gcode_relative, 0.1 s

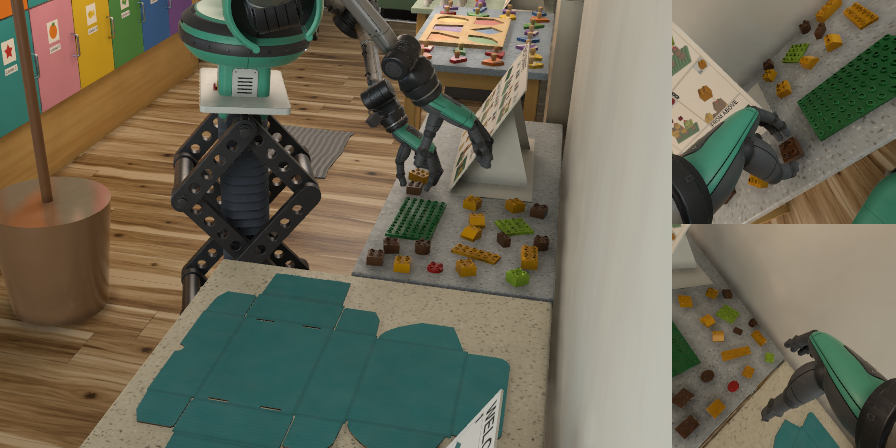R 329 -461 241, 0 0 -100, 100 0 0, 96, tips 15 -12 123, 21 106 124, 4 106 125, -13 107 122, -28 104 102. L 363 -68 24, -1 0 -100, -90 43 1, 41, tips 15 -18 124, 24 -74 125, 6 -74 125, -10 -40 66, -21 -39 60. Base. Camera -92 -1932 843, 13 89 -44, 99 -14 2

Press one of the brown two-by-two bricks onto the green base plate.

T2 G91 G1 X0.0 Y-0.1 Z-0.5 A0.0 B0.0 C0.0 S33.7
T2 M100 (thumb) 0.0 -1.1 0.0
T2 M100 (index) 0.0 1.6 0.0
T2 M100 (middle) 0.0 1.6 0.0
